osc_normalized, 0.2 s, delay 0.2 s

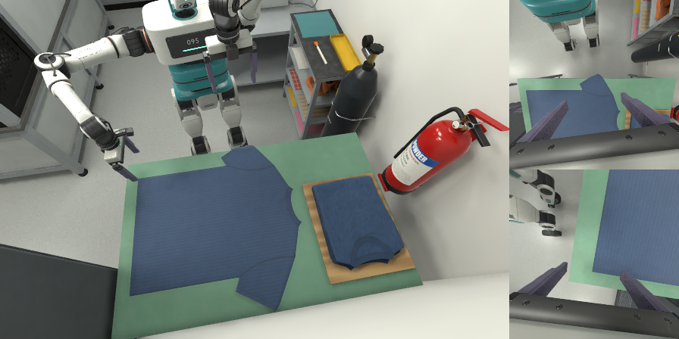R 475 -376 930, -1 7 -100, 99 -12 -2, 128. L 463 92 1228, 0 0 -100, 0 100 0, 128. Base. Camera 1113 -24 1823, -45 12 -88, 30 95 -2

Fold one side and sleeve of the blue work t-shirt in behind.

[0.009, -0.023, 0.005, -0.033, -0.003, -0.013, -1.00, 0.000, 0.000, 0.000, 0.000, 0.000, 0.000, -1.00, 0.000, 0.000, 0.000]
